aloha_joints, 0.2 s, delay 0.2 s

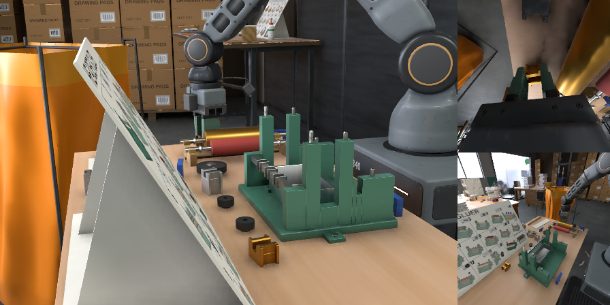R joints 34 34 102 1 45 131, 446 -255 29, 0 2 -100, -24 97 1, 25. Torso joints 428. Base. Camera 675 927 297, -22 -94 -25, -97 23 -3
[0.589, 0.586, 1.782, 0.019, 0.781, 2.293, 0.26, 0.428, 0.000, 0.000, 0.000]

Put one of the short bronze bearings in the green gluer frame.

[0.561, 0.444, 1.815, 0.031, 0.882, 2.049, 0.14, 0.428, 0.000, 0.000, 0.000]
